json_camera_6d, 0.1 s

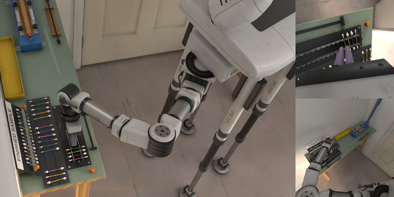R -282 163 1761, -4 78 62, 34 59 -73, 6. Camera 2441, 15 -54 -83
{"arm": {"position": [-0.282, 0.163, 1.761], "rotation": [0.940, -0.182, 0.289, 0.339, 0.593, -0.730], "gripper": 0.006}}

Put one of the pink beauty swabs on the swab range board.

{"arm": {"position": [-0.317, 0.136, 1.766], "rotation": [0.940, -0.182, 0.288, 0.338, 0.593, -0.731], "gripper": 0.010}}
